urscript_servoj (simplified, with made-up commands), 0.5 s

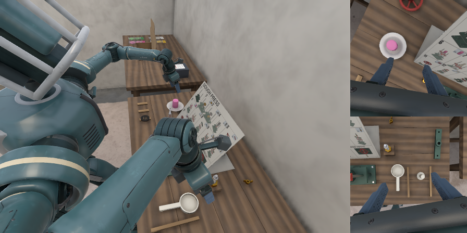R joints -15 128 32 126 -71 67 43, 401 -266 325, 35 -3 -94, 16 -98 9, 92. L joints 88 65 -83 101 -104 82 49, 521 359 209, 33 7 -94, 22 -98 1, 62. Torso joints 326. Base. Camera 260 -451 749, 24 70 -67, 96 -27 5
right: servoj([-0.2553, 2.2293, 0.5510, 2.2014, -1.2388, 1.1670, 0.7534])
right: rq_move(43)
left: servoj([1.5349, 1.1371, -1.4472, 1.7581, -1.8190, 1.4319, 0.8490])
left: rq_move(111)
set_torso([0.326])
set_base([0.000, 0.000, 0.0000])

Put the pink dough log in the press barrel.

left: servoj([1.3723, 1.1332, -1.4947, 1.5541, -1.9150, 1.2263, 0.8499])
